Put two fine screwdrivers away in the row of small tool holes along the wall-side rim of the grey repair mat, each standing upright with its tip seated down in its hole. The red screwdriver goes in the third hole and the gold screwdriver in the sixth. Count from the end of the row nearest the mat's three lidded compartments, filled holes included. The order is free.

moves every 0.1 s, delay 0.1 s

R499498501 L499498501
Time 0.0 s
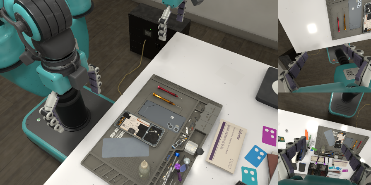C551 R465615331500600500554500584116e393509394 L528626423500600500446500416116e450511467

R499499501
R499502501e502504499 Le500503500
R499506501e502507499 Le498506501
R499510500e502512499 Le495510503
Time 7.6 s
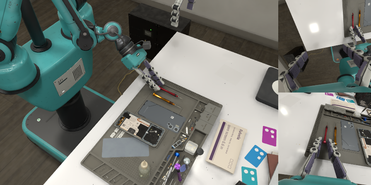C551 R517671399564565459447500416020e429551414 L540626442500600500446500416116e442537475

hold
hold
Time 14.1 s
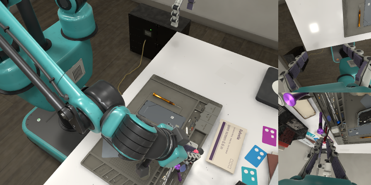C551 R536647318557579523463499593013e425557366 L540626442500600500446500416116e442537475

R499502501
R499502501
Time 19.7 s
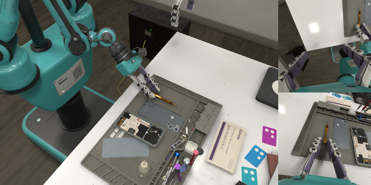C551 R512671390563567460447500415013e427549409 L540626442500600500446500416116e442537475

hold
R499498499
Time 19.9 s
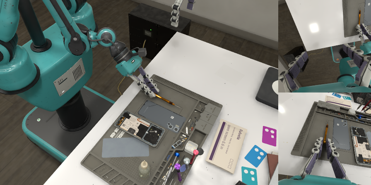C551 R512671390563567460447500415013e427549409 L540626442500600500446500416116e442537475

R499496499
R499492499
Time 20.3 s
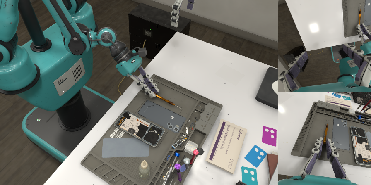C551 R512670390563567460447500415013e426548409 L540626442500600500446500416116e442537475

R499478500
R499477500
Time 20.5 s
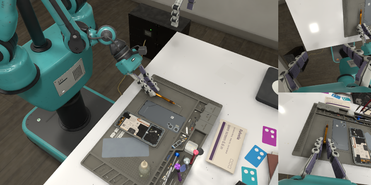C551 R512668390562567460447500415013e423547409 L540626442500600500446500416116e442537475

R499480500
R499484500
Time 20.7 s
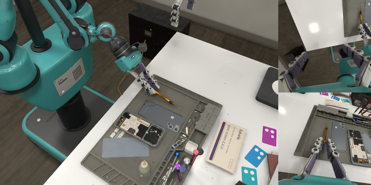C551 R512665390562567460447500415014e420545408 L540626442500600500446500416116e442537475

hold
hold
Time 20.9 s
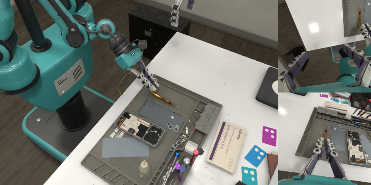C551 R512662390562567460447500415000e417543408 L540626442500600500446500416116e442537475

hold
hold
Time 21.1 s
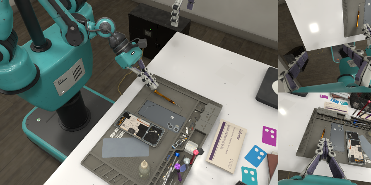C551 R512661390563567460447500415000e415543408 L540626442500600500446500416116e442537475

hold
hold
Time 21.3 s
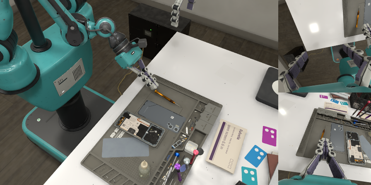C551 R512661390563567460447500415000e415543408 L540626442500600500446500416116e442537475

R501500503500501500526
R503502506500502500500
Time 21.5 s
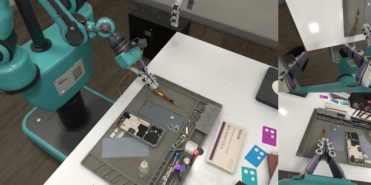C551 R512661390563567460447500415000e415543408 L540626442500600500446500416116e442537475

R505508510499506498500
R506514512498510497500
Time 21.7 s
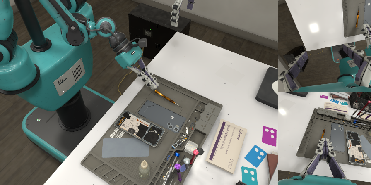C551 R513661391562567460446500416000e416543408 L540626442500600500446500416116e442537475

R504516510498510497500
R502515506499508498500
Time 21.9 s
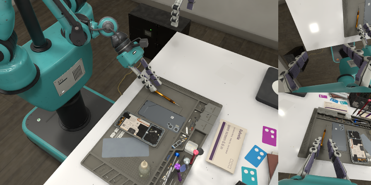C551 R514663392562566457443500418026e420545410 L540626442500600500446500416116e442537475

R500513502
R499512500
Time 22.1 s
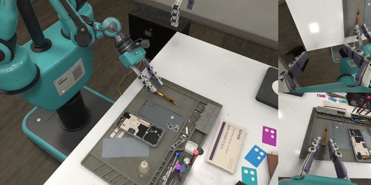C551 R515666394560565453439500421026e425548413 L540626442500600500446500416116e442537475

R499510500
R499508500
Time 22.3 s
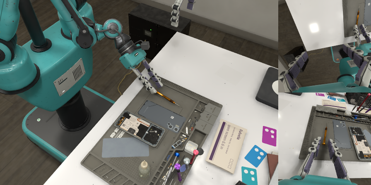C551 R515668394560564452437500422026e427549414 L540626442500600500446500416116e442537475

R499505500
R499503500
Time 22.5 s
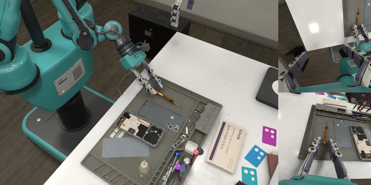C551 R515670394560564452437500422026e429550414 L540626442500600500446500416116e442537475

hold
hold
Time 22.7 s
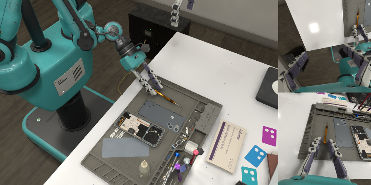C551 R515671394560564452437500422026e430551414 L540626442500600500446500416116e442537475

R499499500500500500490
R499499500500500500490
R499499500500500500490
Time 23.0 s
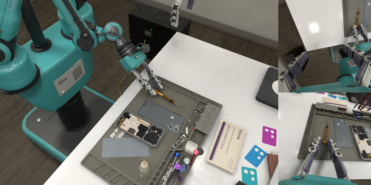C551 R515671394560564452437500422026e430551414 L540626442500600500446500416116e442537475

R499499500500500500490
R499499500500500500483
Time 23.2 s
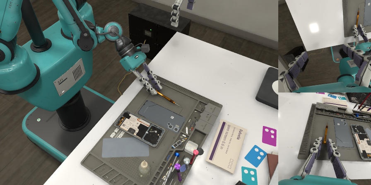C551 R515671394560564452437500422017e430551414 L540626442500600500446500416116e442537475

hold
hold
